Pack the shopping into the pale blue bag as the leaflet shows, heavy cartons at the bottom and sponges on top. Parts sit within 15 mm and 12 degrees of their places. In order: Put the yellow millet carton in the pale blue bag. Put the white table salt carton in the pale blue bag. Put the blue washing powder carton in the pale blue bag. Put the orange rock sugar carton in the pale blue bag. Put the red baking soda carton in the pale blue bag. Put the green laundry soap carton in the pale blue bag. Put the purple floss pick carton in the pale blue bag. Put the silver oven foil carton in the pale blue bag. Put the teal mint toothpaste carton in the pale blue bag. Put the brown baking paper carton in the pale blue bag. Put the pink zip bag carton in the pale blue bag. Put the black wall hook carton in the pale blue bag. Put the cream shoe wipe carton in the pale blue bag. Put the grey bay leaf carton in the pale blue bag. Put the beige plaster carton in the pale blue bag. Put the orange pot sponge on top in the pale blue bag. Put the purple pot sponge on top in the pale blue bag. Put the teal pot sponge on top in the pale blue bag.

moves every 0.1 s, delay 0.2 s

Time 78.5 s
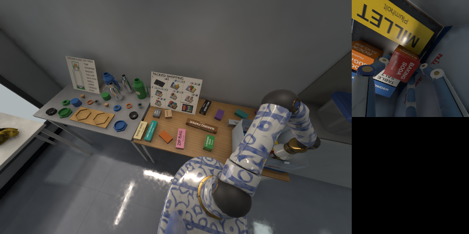C556 R648690301498600500475500403043t500445651i513510649m486511648e587576312

R500510500
R500506500
hold
hold
hold
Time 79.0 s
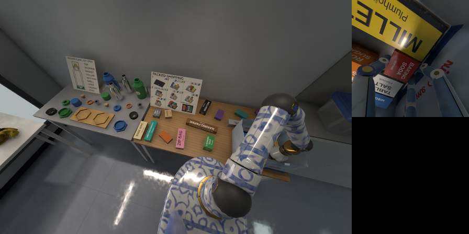C556 R648695301498600500475500403043t500445651i513510649m486511648e589579312

hold
Rt500490498i506503500m494503500
Rt500482496i505503499m495503499
Rt500482496i506502499m495503499
R500500500t500482495i506502499m495502499
Rt500494498i506502499m493502500
Rt500503500i506502499m493502500
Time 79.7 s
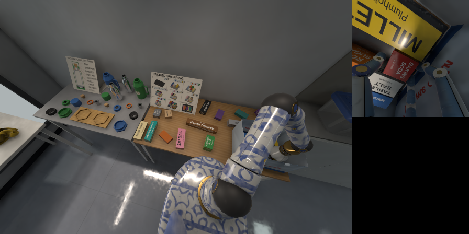C556 R648695301498600500475500403064t500427647i519513648m481513647e590579312

Rt500508501i506503499m493503500
Rt500508501i505502500
hold
Rt500503500i502501500
hold
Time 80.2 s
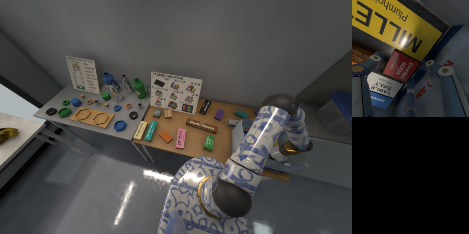C556 R648695301498600500475500403071t500431647i526516647m473516647e590579312

hold
R500492500t500501500
R500483500t500501500
R499470500
R499460500e484480498
R500451500m500499500
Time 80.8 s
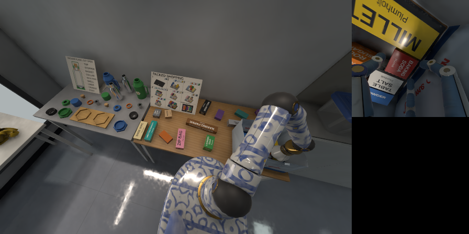C556 R648688300498600501475500403071t500434647i527516647m472517647e587574311

R500447500
R498447500499498501500
R495451502499496500500
R488464504499490500500
R481478507499482499500
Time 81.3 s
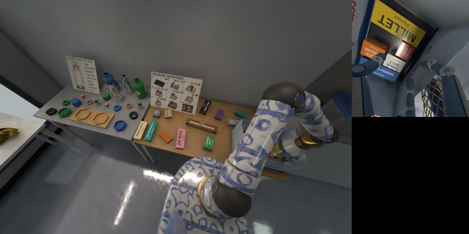C556 R647662301499600500478500402070t500434647i527516647m472516647e576560307

R473489510499475499500
R466495512498470498500
R464498512498468498500
R464498512498468498500
R464498512497468499500e473484487
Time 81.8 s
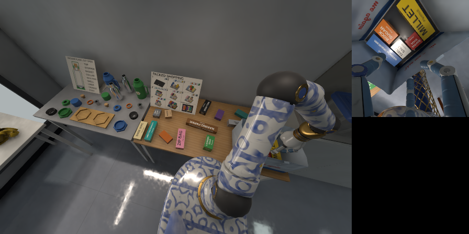C556 R634655305503600499518498402070t500434647i527516647m472516647e562549301

R464499512497468499500e474486487
R464500512497468499500
R464501512496468499500
R464502512496469499500
R464503512496469499500
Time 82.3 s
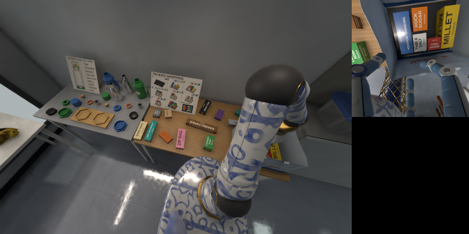C556 R615655311508600497571492430070t500434647i527516647m472516647e549541293

R464503512496468499500
R464504512495468499500
R464506512494469499500
R464508512494468499500
R464512512494468500500
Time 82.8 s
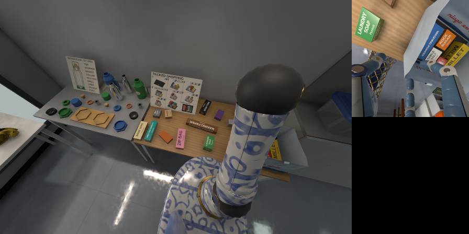C556 R595657317514599495597486482070t500434647i527516647m472516647e540537286

R465518512494469500500
R467528512494471500500
R469537511494473500500
R473540509495477501500
R477538507496481501500
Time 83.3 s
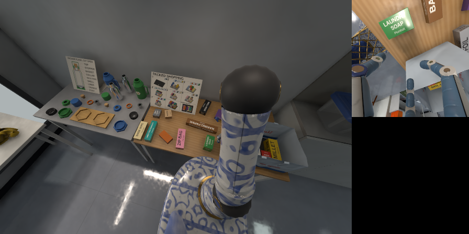C556 R577667323519598493591485540070t500434647i527516647m472516647e532542293

R484529505498486501500
R490519503499491501500
R495509501
R498503501500499500500
R500500500
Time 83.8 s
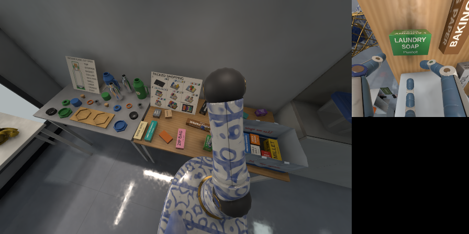C556 R567683326521597492576489564070t500434647i527516647m472516647e530550303

hold
Rt500494501i510505500m489507500
Ri518510502m482510502
Rt500493501i518510502m482510502
Rt500492499i518510500m482510500
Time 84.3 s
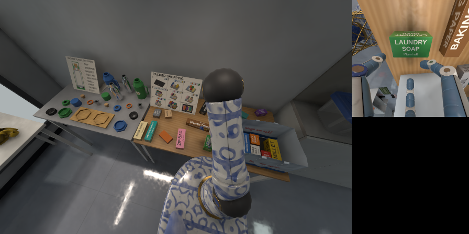C556 R567683326521597492576489564085t500430647i534520648m465520648e529550303

Rt500494499i518510498m482511498
Ri516509498m484510498
Ri512507499m488507499
Ri508505499m492505499
Rt500501500i505503499
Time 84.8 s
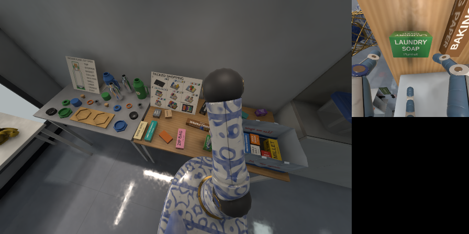C556 R567683326521597492576489564128t500422647i560534647m440535647e529550303

Rt500502500
Rt500503500
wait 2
R501503500
R502507499
R502511499501500500500
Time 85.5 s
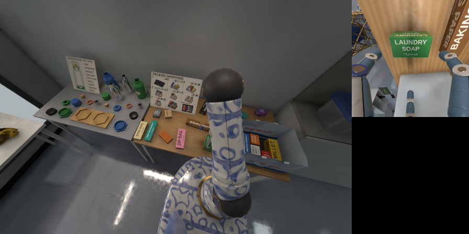C556 R567684326521597492576489564133t500426647i564537646m436537647e530550303

R502515500
R501522500
R500526500
R500519500
R500509500
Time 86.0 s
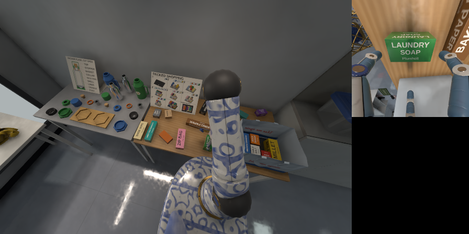C556 R568694326521597493576488564133t500426647i564537646m435537647e532557311

R500503500
hold
hold
hold
Rt500506500i493496501
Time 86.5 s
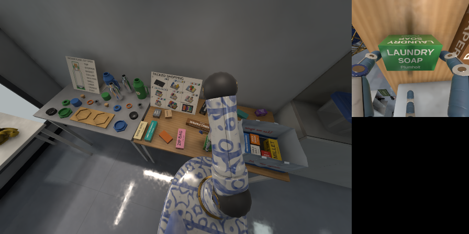C556 R568696326521597493576488564133t500426647i564537646m435537647e533559313

Rt500508501i489494502
Rt500508501i489494502
Rt500508500i491495500
Rt500507500i492495500
Rt500506499i491494500
Rt500508500i490491500
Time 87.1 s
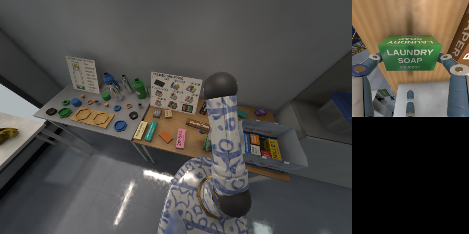C556 R568696326521597493576488564120t500434647i555533648m435537647e533559312

Rt500509500i489490500
Rt500513500
Rt500515500
Rt500517501
hold
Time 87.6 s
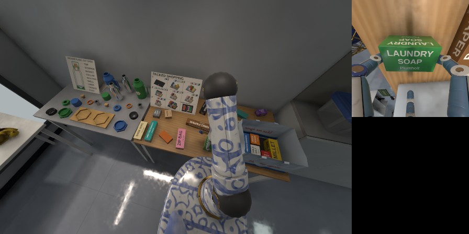C556 R568697326521597493576488564118t500437646i552534647m435537647e532559313

hold
hold
R500498500
hold
hold
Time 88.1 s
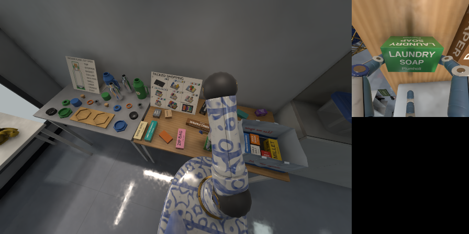C556 R568696326521597493576488564117t500439647i554536647m435537647e532559312

hold
R500491500
R501482500
R505471499
R509462499
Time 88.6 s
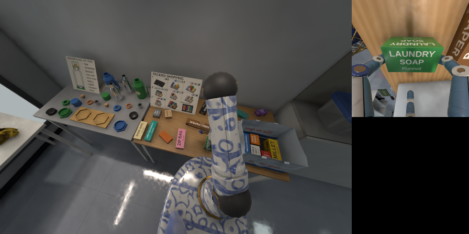C556 R568693326521597493576488564117t500440647i554536647m435537647e532556310

R514453499500499500500
R518449500
R523450500499499500500
R527451500
R533456500499499500500
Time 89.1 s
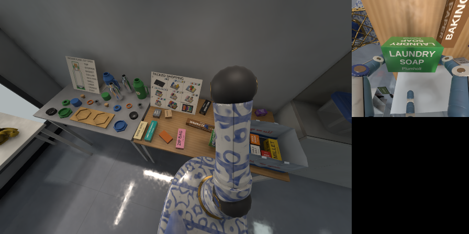C556 R575671326521598494575488565117t500440647i554536646m435537647e535542292

R538459499
R542462499500499499500
R543465500500499499500
R547473500499498499500
R550483500499498500500
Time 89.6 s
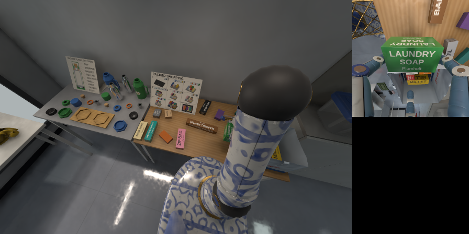C556 R596648326521598494574489567117t500440647i554536646m435537647e543535281

R553493499500498500500
R554499499500498500500
R554503499500498499500
R554506499500498499500e527518523
R554508499500498499500
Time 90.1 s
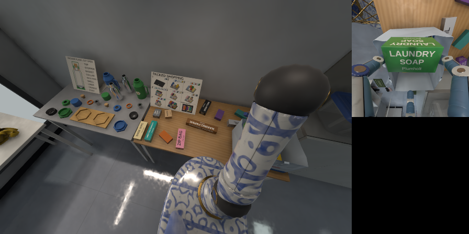C556 R622644326520598493571490569117t500440647i554536646m435537647e556540290

R553509500500498500500
R553510499501498500500
R550511499501498499500
R539516500
R526523501500499499500
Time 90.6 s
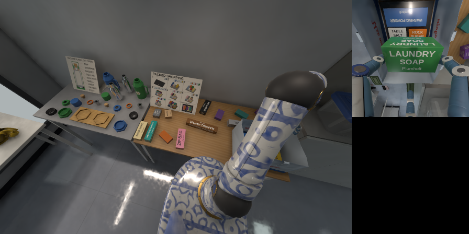C556 R653649326521598494569490572117t500440647i554536646m435537647e574552299

R514534500
R506543500501499500500
R501540500
R499530500
R498519501
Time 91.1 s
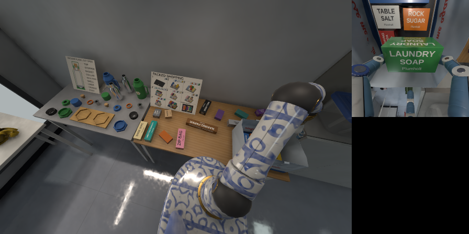C556 R661668326521598494568490573117t500440647i554536646m435537647e584563304

R499511500
R499506500
hold
R499500500
hold
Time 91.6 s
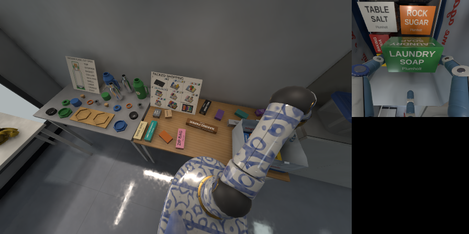C556 R661674326521598494568490573117t500440647i554536646m435537647e586566306

R500499500
hold
hold
R501501500
R502503500501501501500
R503506499
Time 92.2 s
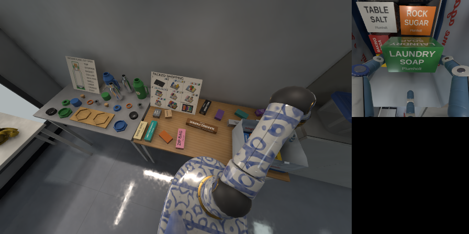C556 R661675326521598494568490573117t500440647i554536646m435537647e586566306

R502509499
R500510500501500500500
R500509501
R500507501
R500505501
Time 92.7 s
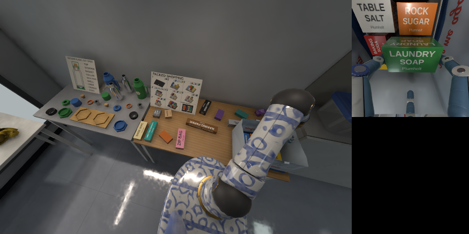C556 R662680326521598495568489572117t500440647i554536646m435537647e589569306

hold
hold
hold
R500504501
R500510501
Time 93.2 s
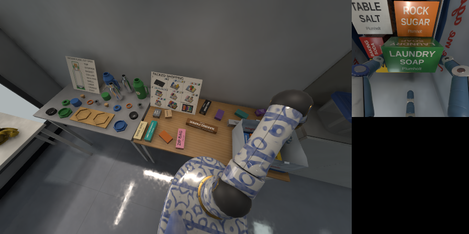C556 R662681326521598495568489572117t500440647i554536646m435537647e589570307

R501516502
R501520502
R500519502
R499516501
R499510500
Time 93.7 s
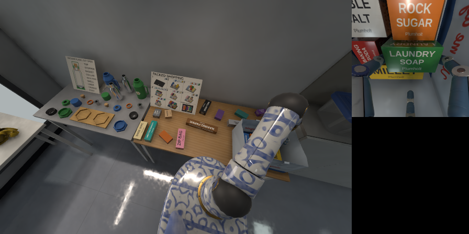C556 R662691327521598495568489572117t500440647i554536646m435537647e592576309

R500506500
R500502500
hold
hold
hold
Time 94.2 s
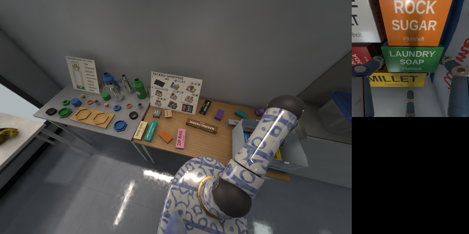C556 R662694327521598495568489572117t500440647i554536646m435537647e593578309

hold
Rt500501500i503502502
Rt500501500i500500502
Rt500499500i499499503
Rt500499500i500500502
Rt500501500i501500502
Rt500501500i505502500
R500501499i509505498
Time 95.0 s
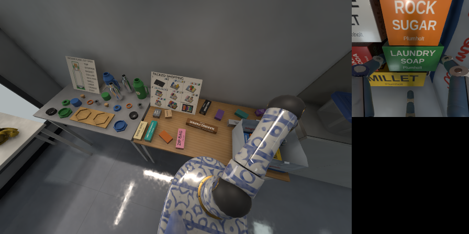C556 R662694327521598496568489572121t500439647i558539650m435537647e593578309

Ri509505497
hold
hold
hold
hold
R503496501495500501500
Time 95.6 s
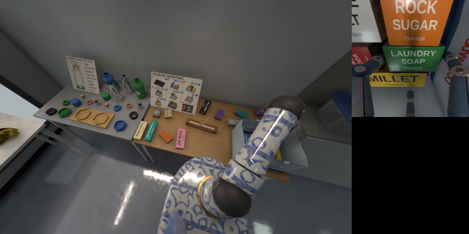C556 R662694327520598495568489572127t500439647i567544647m435537647e593578309

R505492502491500502500
R506490503489500502500i501499500
R506490501489500501500
R503494500493500501500
R500498498i501498500
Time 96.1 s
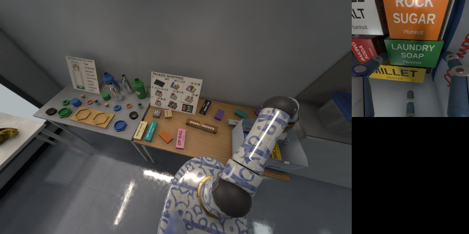C556 R665690328518596480568502573128t500440647i568543647m435537647e591584313

R499500495i501498500
R499500493i501498500
R498500491e496496501
R497499489i501499500e496495501
R497500491i500497501e498495499
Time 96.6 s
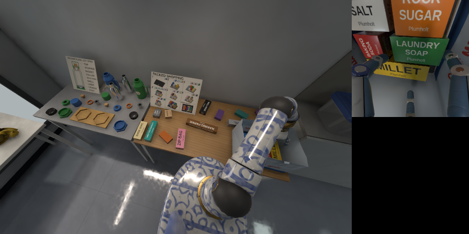C556 R664690325517596480568503573128t500440647i569542646m435537647e591583314

R498500494i500496501
R499500497i499494502
Ri498493502
Ri497493502
Ri497495501
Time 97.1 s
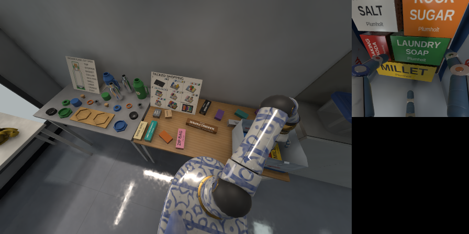C556 R664690322518596480569503573127t500440647i570539647m435537647e590582313

Ri497498500
Ri498502499
Ri500505498
R501498500i502507498
R501496502i503506499
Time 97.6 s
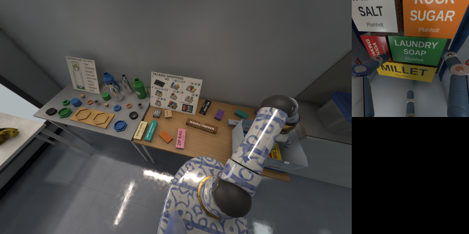C556 R663690322517596480569503573126t500440647i567539647m435537647e590582313

R501491503i502501500
R500486502i500497501
R500475500
R500463500
R500453500
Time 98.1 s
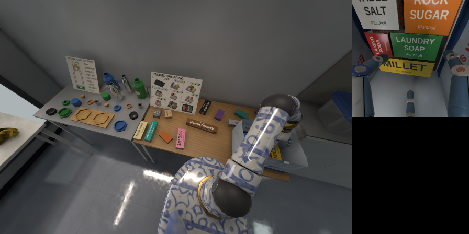C556 R664684323518596480568503573128t500440647i570541646m435537647e589578312

R500447500
R501448499500503499500
R502455498501507498500
R505468496503514497500
R507483493506522496500
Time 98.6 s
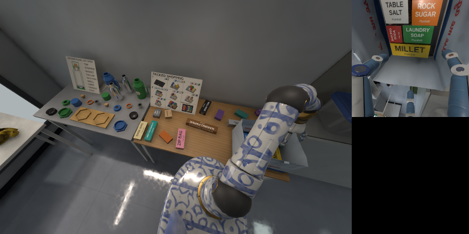C556 R664656322519596480573500568127t500440647i569540646m435537647e584565307

R509493491508527495500
R510498490509529494500
R510499490509531494500
R510499490509531495500
R510500490509531495500e503504502
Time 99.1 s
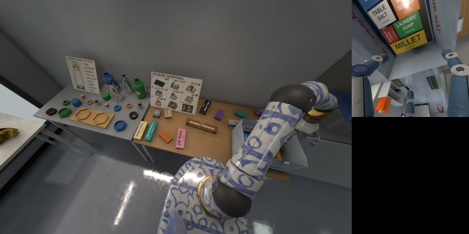C556 R669653318518597485595486527127t500440647i569540646m435537647e584564305

R511500490510531495500e503504502
R511499491510530495500
R511499490509530496500
R510499490509531496500
R510499490510531497500
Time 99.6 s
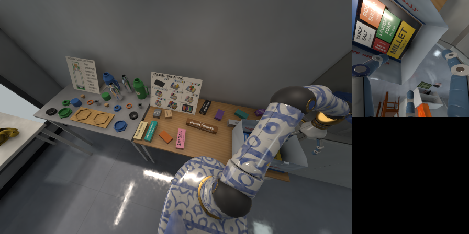C556 R675653313519598491592479468127t500440647i569540646m435537647e587566306

R510499490510530497500
R510499490510530497500
R510500490510531498500
R510500490510531499500
R510500490509529499500
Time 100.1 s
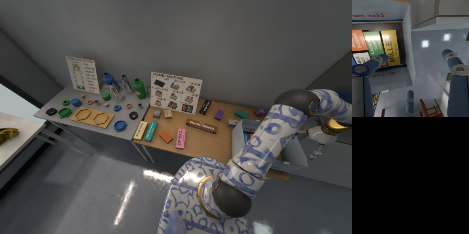C556 R680653308520598498557486419127t500440647i569540646m435537647e590567304

R509499491508527499500
R507499493507521499500
R505500495505515500500
R503500497503508500500
R501500499501503500500
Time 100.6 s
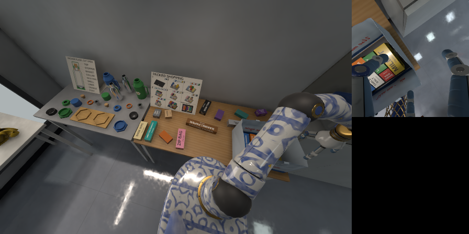C556 R685653304520598503515499401127t500440647i569540646m435537647e594569303

hold
hold
hold
B502501500
B507503500
B513505500
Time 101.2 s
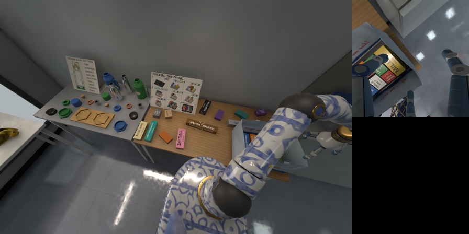C556 R685653304520598503514500401127t500440647i569540646m435537647e594569303

B520506500
B526508500
B531511500
B536512500
B540513500
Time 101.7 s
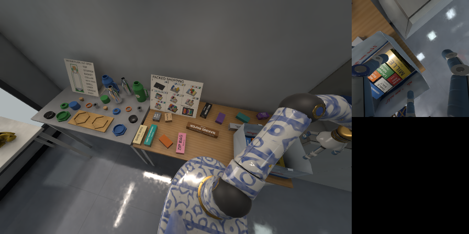C556 R685653304520598503514500401127t500440647i569540646m435537647e594569301

B543514499
B544515499
B544515500
B544515500
B542514500
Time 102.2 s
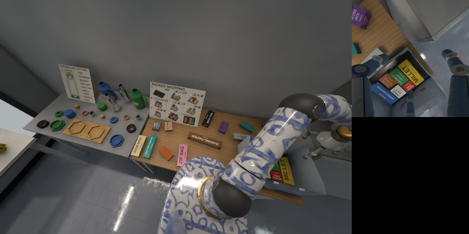C556 R685652304520598503514500401127t500440647i569540646m435537647e594569300

B539513500
B535512500
B531510500
B526509500
B519507500
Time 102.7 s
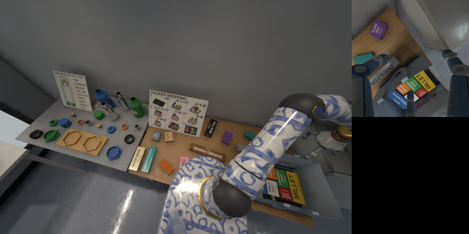C556 R685652304520598503514500401127t500440647i569540646m435537647e594569302

B512504500
hold
hold
hold
hold
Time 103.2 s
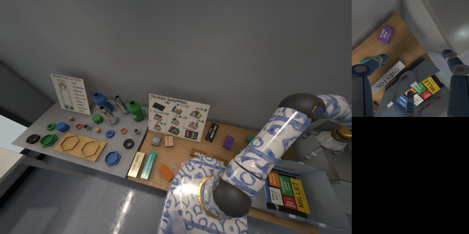C556 R685653304520598503514500401127t500440647i569540646m435537647e594569303

hold
hold
R501505504
R502512510
R504520517
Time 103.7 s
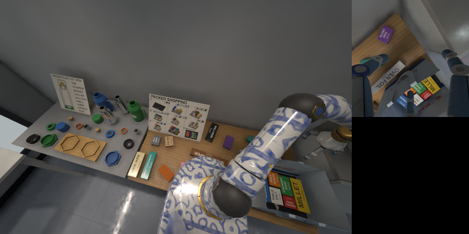C556 R685654305520598503514500401127t500440647i569540646m435537647e594570303

R505528522
R507534527
R508538531
R508540532
R508539532
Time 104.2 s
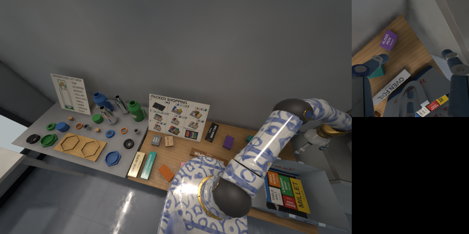C556 R688669317520598502514499401127t500440647i569540646m435537647e599583307

R507536529
R506531525
R505524519
R504515513
R502507507
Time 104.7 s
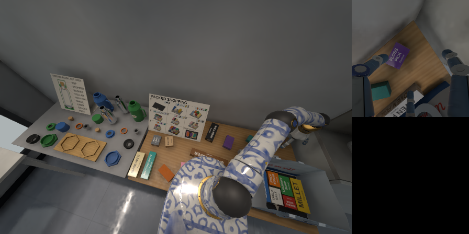C556 R691687331519598502514499401127t500440647i569540646m435537647e604601308

hold
hold
hold
Rt500497499i493496501m510494501
Ri482489505m518489503
Ri482489505m518489503
